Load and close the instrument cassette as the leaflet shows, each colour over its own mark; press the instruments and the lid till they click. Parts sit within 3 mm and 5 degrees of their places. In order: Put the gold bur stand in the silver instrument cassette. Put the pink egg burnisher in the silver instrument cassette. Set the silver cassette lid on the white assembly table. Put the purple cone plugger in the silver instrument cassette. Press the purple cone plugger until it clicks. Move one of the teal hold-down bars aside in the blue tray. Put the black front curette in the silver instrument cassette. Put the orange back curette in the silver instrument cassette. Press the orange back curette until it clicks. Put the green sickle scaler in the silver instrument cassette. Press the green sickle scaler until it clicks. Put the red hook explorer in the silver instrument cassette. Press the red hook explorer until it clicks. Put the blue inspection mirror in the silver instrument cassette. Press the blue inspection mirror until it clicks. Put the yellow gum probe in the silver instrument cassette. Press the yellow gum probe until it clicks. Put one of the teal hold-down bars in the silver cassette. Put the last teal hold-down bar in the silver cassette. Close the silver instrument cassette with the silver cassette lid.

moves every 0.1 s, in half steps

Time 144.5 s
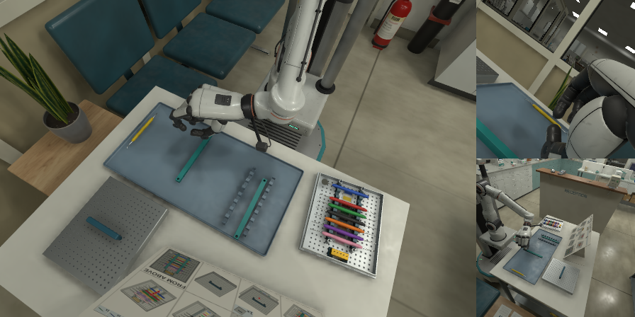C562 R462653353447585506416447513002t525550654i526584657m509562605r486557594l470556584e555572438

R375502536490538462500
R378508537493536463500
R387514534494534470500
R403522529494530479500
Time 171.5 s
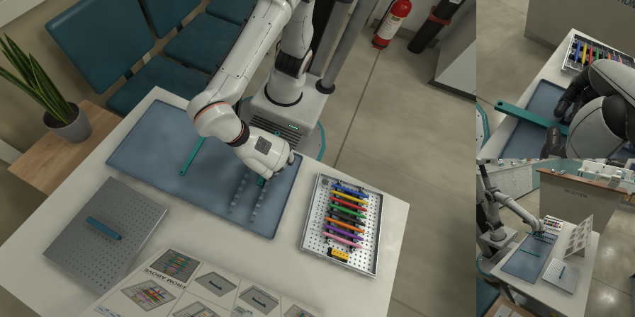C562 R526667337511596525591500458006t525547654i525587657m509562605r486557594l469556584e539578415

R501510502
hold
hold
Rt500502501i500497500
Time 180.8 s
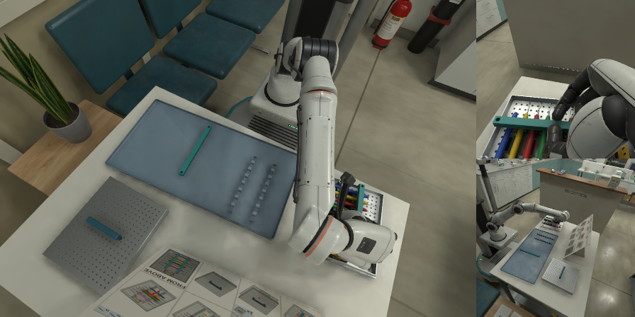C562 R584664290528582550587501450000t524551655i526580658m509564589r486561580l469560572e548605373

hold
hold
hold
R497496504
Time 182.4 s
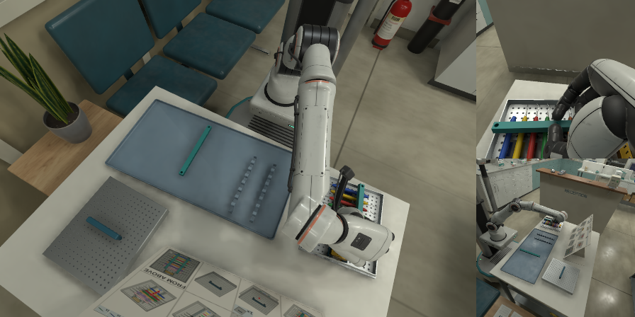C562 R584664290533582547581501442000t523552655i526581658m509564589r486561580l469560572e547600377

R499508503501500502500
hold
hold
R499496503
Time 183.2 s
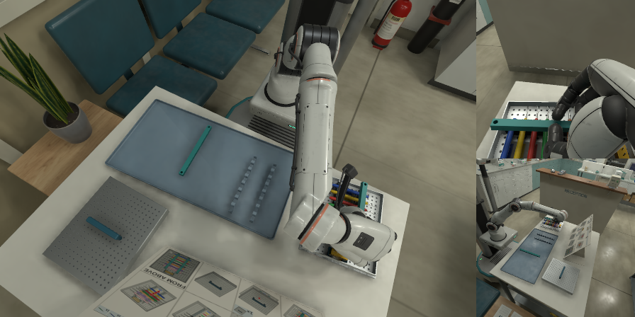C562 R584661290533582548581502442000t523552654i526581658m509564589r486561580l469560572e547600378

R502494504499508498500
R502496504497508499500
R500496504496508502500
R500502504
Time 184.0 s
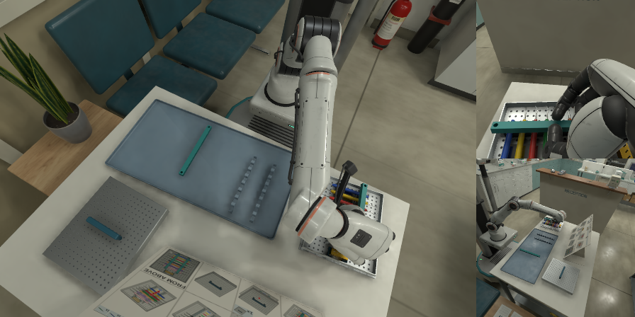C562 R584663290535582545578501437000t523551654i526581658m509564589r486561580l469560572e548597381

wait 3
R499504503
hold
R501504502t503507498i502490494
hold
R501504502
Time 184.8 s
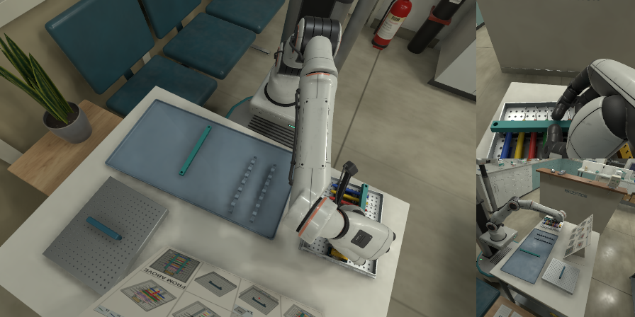C562 R585663290535582545578501438000t524551654i526581658m509564589r486561580l469560572e548597380

R501504502
hold
R499506503
R497504504
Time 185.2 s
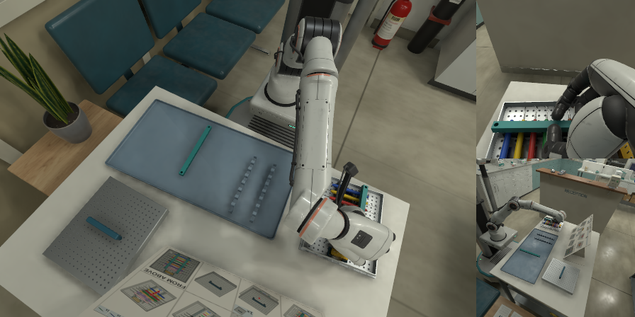C562 R585664290535583544578501437000t524551655i526580658m509564589r486561580l469560572e548597380

hold
hold
R499498503500500500500
hold
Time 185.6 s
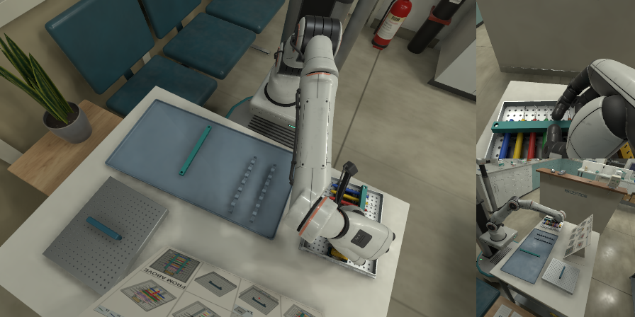C562 R585664290534583543578500438000t524551655i526581658m509564589r486561580l469560572e548596381

hold
hold
R499498503500500500500
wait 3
Rt503507498
Rt501503499i500495497
Rt500499500i500501500
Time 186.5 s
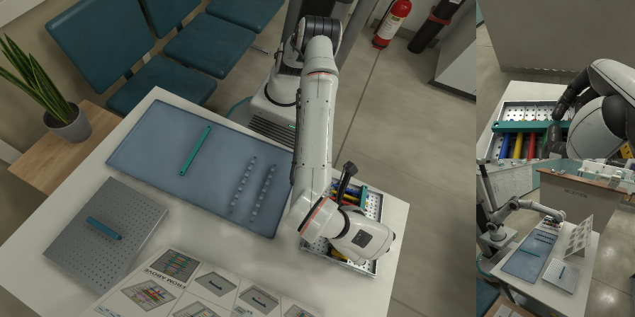C562 R585664290534583544578500438000t524551655i526581658m509564589r486561580l469560572e548596381

hold
Rt500498500i500502500r501500500l499500500
Rt500497500i500503500
Rt500496500i500504500
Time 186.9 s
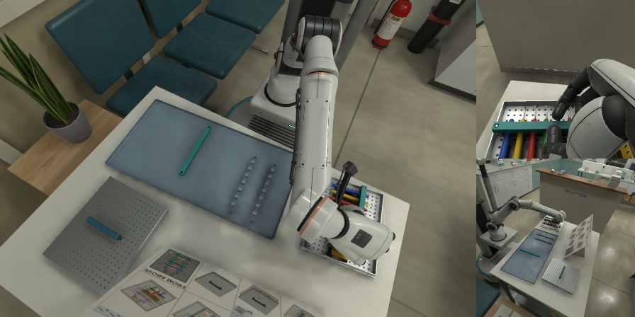C562 R585664290534583544578500438003t524549655i526583658m509564589r487561580l468560572e548596381

Rt500498500r499500500l501500500
hold
hold
hold
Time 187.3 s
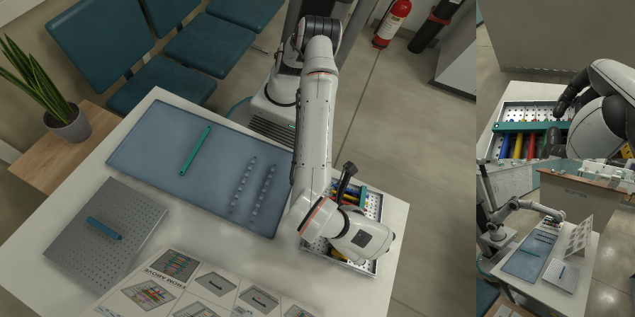C562 R585664290534583544578500438007t524547655i526586658m509564589r486561580l468560572e548596381

R499490503502502499500
R497476504
R481462512500500500500i499502500m500499504r500499502l501498503
R460456522498498501500i499501499m500498509r500498506l501499504
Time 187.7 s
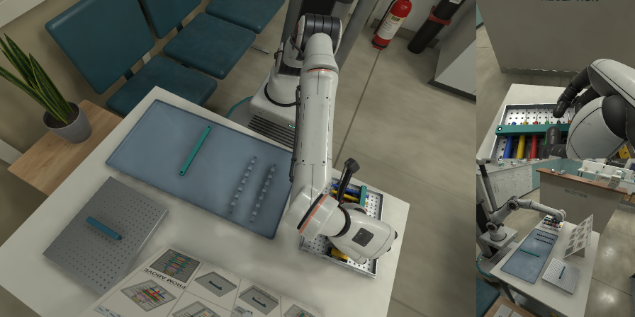C562 R584660291535583544578501437007t524547655i526586658m509563590r486561580l468559573e548595382

R432458534495496503500m500497511r500498504l501497507
R409468546494496505500m500500509r500498508l501499504
R393480554494494505500m500500503r500498507l501497505
R389488556494494505500m500500503r500499507l501498504
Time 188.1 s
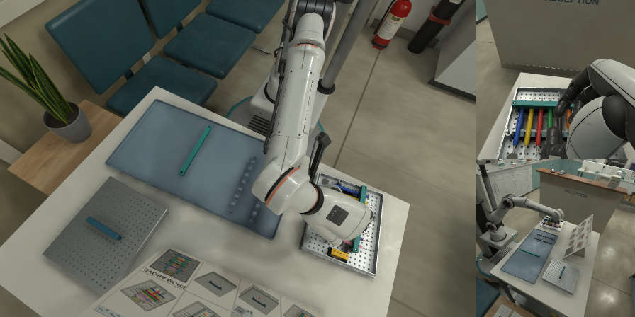C562 R565654300531586540579500439006t524547655i525587657m509561601r486557590l469556580e543590390

R387494557495494507500m500500503r500500503l501499504
R387494557495492507500r500500502
R387496557495492507500m499501502l500501502
R386498558495492507500
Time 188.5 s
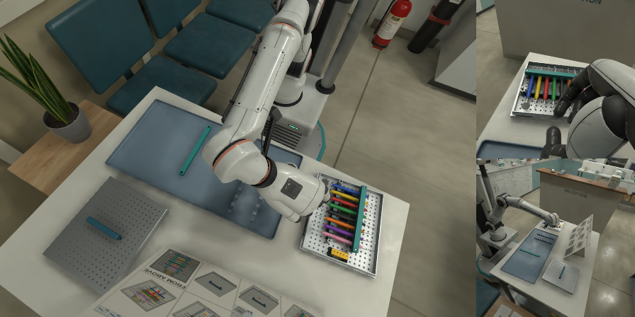C562 R541653311526590536582499442006t524547655i525587657m509561604r486557593l470555584e537586398

R386498558495492507500
R387498557495492507500i500499500m500500501
R387500557495492507500
R387500557495492507500
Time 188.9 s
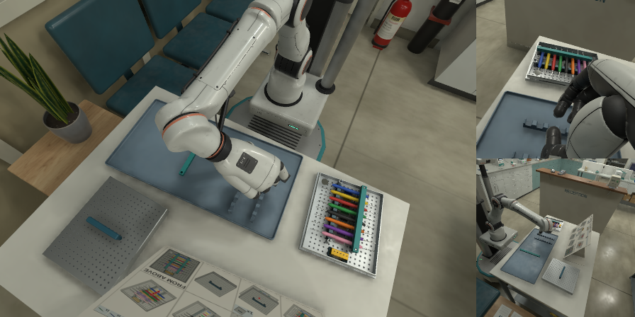C562 R516653323521593531584499446006t524547655i525587657m509561605r486557593l469556585e530585403

R387500557496494506500
R389502556496494506500
R386504558495492507500
R389506556495492507500
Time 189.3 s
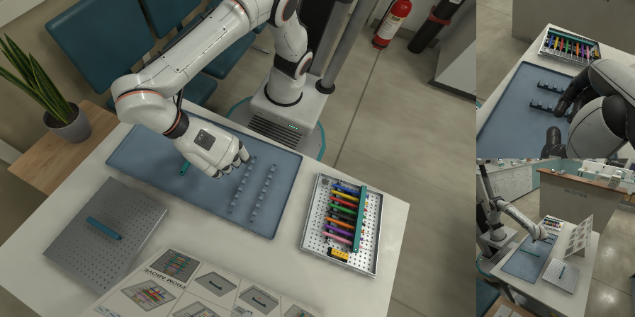C562 R492653335516595526586500450006t524547655i525587657m509561605r486557593l469556585e522587405

R400510550496494506500
R414514543496494506500
R434516533
R456516524499496503500
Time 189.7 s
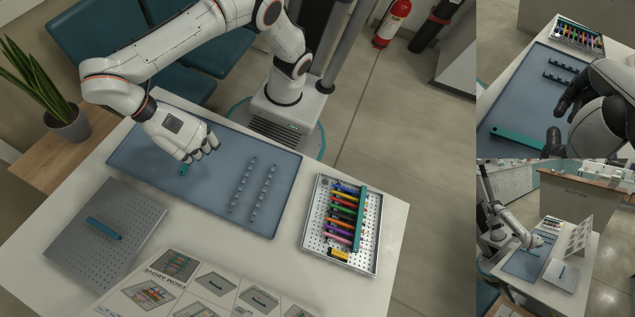C562 R473656344512597523588500453006t524547655i525587657m509561605r486557593l469556585e514591406

R476512514499498503500
R492504506
hold
hold
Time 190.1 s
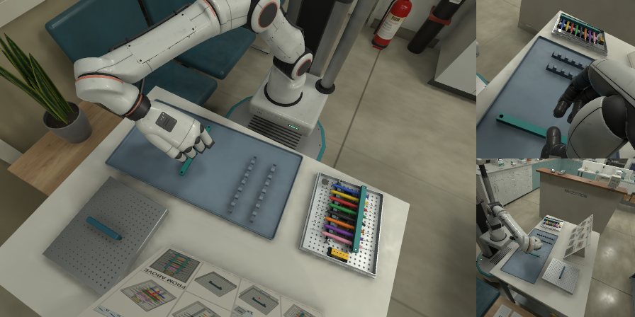C562 R470658346512597522588500453006t524547655i525587657m509561605r486557593l469556585e512592407

hold
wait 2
R503498501
hold
hold
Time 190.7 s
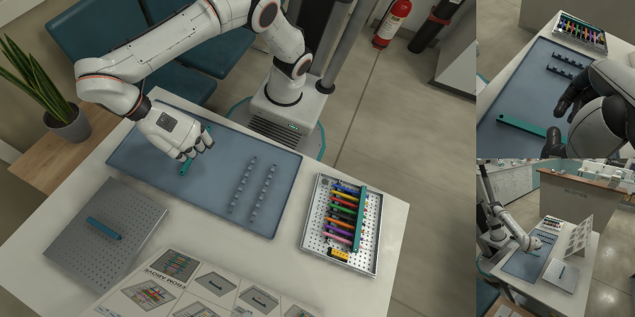C562 R470657346511597523588501453006t524547655i525587657m509561605r486557593l469556585e512592407

R500500500
R502514499
R503528501501498502500
R503538501
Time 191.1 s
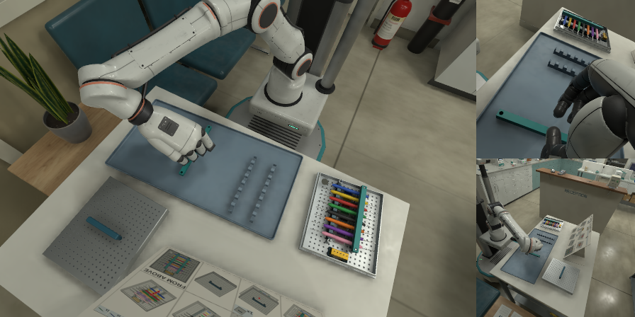C562 R470662346510597523589502454006t524547655i525587657m509561605r486557593l469556585e512592406

R501540502
R501538502
R501532502
R501516502
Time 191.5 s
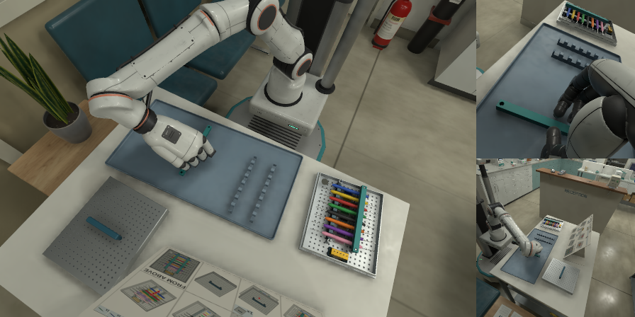C562 R470670346511597524589502454006t524547655i525587657m509561605r486557593l469556585e511593405

hold
hold
hold
Rt500503500i500497500
Rt500505500i500495500
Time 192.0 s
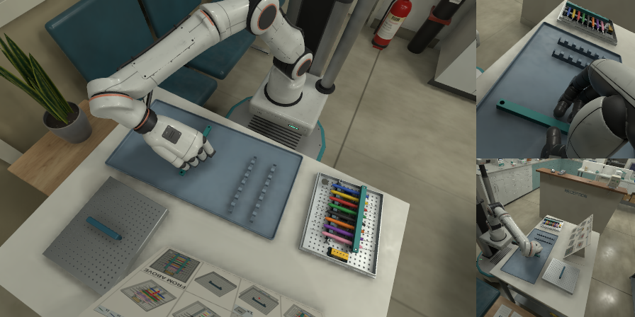C562 R470670346510597523589502454005t524547655i525586657m509561605r486557593l469556585e512593406

Ri500494500
Rt501504500i501494500
Rt501503500i501494500
Rt500499499i500499499
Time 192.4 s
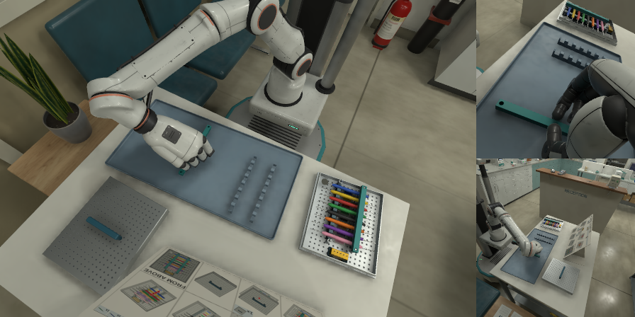C562 R470670346510597523589502454000t524551656i526581658m509561605r486557593l469556585e512593406

R501500502t500502498i500497497m500500499r500500499l501500499
Rt501505496i501494496m500500496r500500496l501500496
R501496502t501508496i501493496m500500495
R501484502m500500495r500500496l501501496
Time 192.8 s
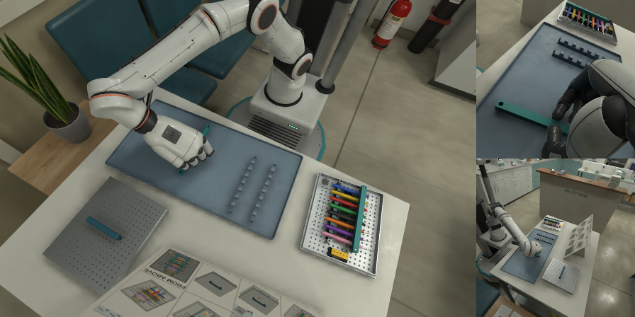C562 R470670346510597523589502454000t524551655i526580657m509562602r486557590l470556582e512593406

R503466501i501492497m500500495r500500496l501501496
R512446496m500500496r500500496
R526432489499500498500m500500496r500501496l500501497
R551430477495500489500m500500496r500501496l500501497
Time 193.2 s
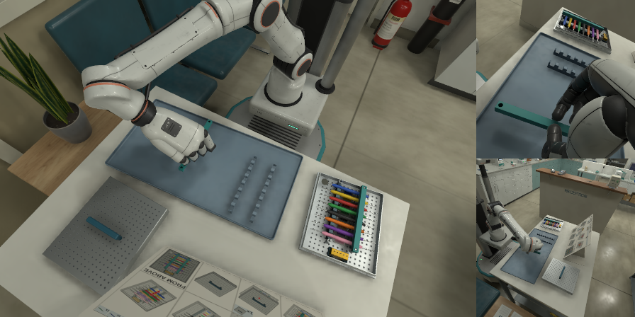C562 R473659345511597523589501454000t524551655i526580658m509562596r486557585l470557577e514591406

R572436466492498479500m500500496r499501496l500501497
R592460456490498476500m500500496r499501497l500501497
R603482451489498474500
R608494448492498479500m500502498r500502498l500501498
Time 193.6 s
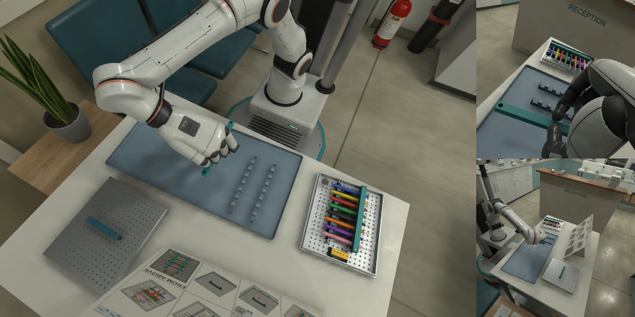C562 R492650335525595516588484456000t524551655i526580658m509562591r486558581l469559574e519588406

R608496448494500487500
R614498447496500491500
R613500448m500501499r499502499
R610500447497498499500
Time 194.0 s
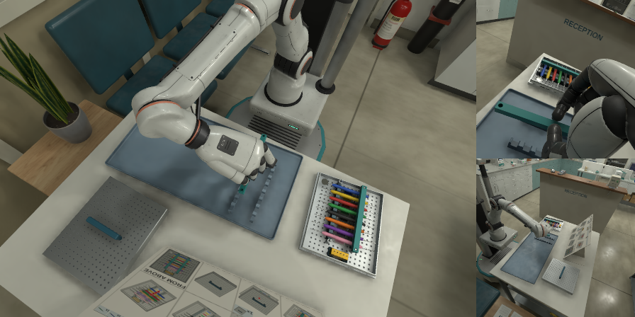C562 R516650323531594514588478457000t524551655i526580658m509564590r486560580l469559572e528585404

R613498445
R612500446500500504500
R614502447502500508500
R613506448505500518500
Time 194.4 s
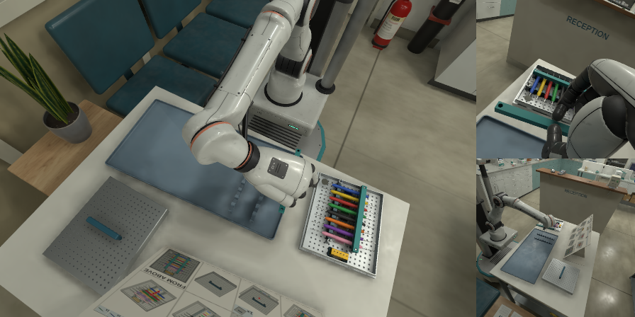C562 R540650311526595517589483459000t524551655i526580658m509564589r485561579l469559572e536584401

R610512447508500525500
R596522454507500523500
R574532465504502516500
R549532477500502509500
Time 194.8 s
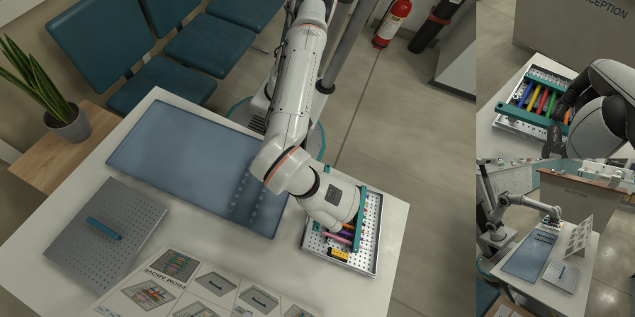C562 R559655301511596525591501459000t524551655i526580658m509564589r485561579l469559572e545586395

R531526486
R513514494
R502504499
hold
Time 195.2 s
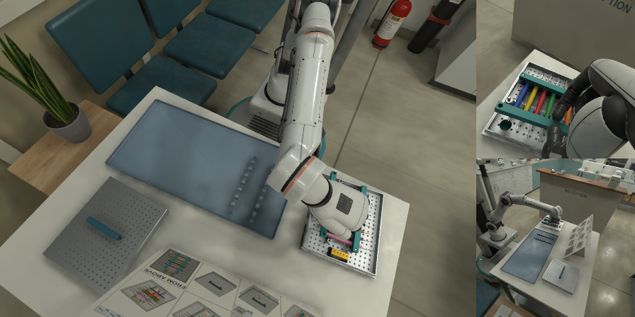C562 R563659299509597524591502458000t524551655i526580658m509564589r485561579l469559572e546587393

hold
hold
hold
R497498504
hold
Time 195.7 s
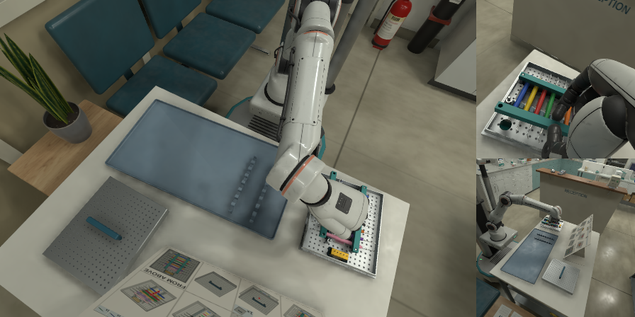C562 R563659299509597524591501458000t524551655i526580658m509564589r485561579l469559572e546587394

hold
hold
R512502496502500499500
R527504491504502498500
R532508488
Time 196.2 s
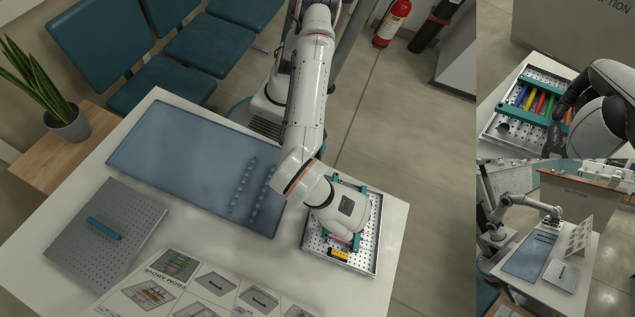C562 R566660298510596525591502458000t524551655i526580658m509564589r485561579l469559572e547587392

R531510491502502499500
R518512495502502499500
R506514499
R499514503
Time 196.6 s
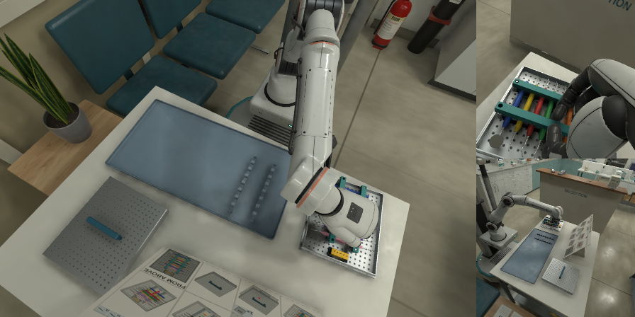C562 R570662296510596527590502457000t524551655i526580658m509564589r485561579l469559572e548589390

R499514503
hold
hold
R499500503
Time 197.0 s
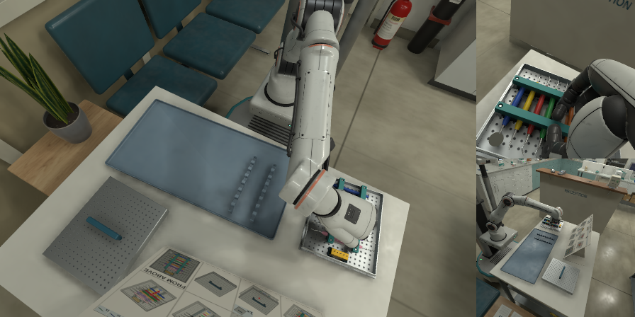C562 R570664296511596527590502457000t524551655i526580658m509564589r485561579l469559572e548589390

hold
Rt501506498i501494497
Rt500502499i500498499
Rt500499500i500501500
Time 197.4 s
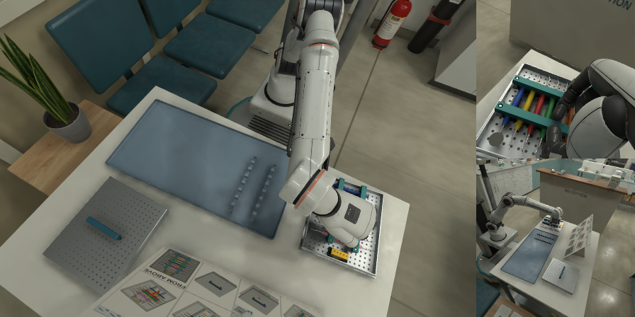C562 R570664296511596526590502457000t524550655i526580657m509564589r485561579l469559572e548589390

Ri500502500
Rt500498500i500503500
Rt500497500i499503500
Rt500494500i499507500m500499503r500499502l500499502
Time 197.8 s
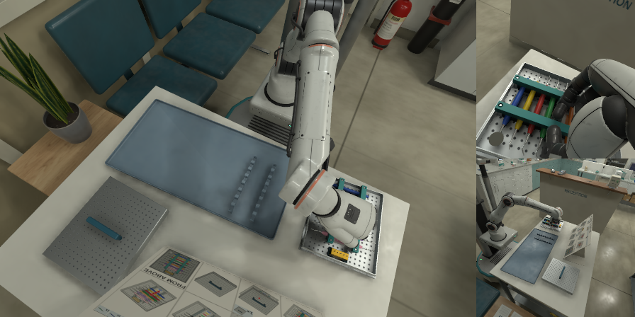C562 R570665296511596526590502457004t524548655i526583657m509564589r485561579l469559572e548589390

Ri499507500m500499508
Rt500497500m500499508r500497508l501497507
Ri500502499m500500509r500498506l501499504
Ri500500499m500499508l501498507
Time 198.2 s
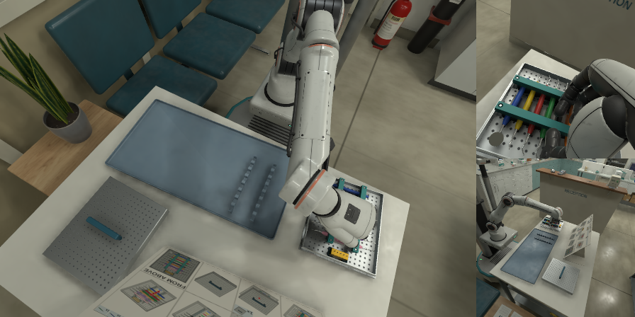C562 R570665296511596526590502457011t524544655i525589657m509563598r486558586l469557578e548589390

Rm500500503r500500503l501499506
R499494503m500500503r500500503l501498504
R499482503m500500503r500500503l501500502
R498464501r500500503l501500501
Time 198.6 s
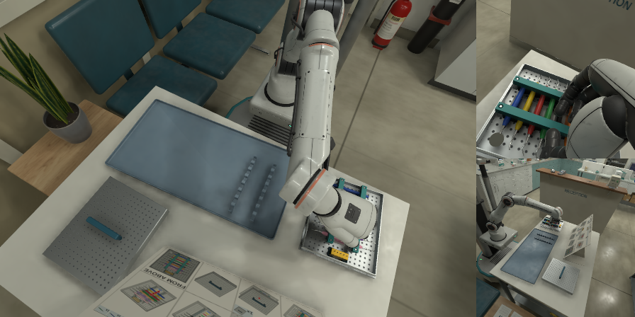C562 R570663296511596526590502457011t524544655i525590657m509562604r486558590l470555583e548589391

R495440503r500500503
R488422504496502497500t500501500
R467408501491510491500r500499502
R437406500486520485500
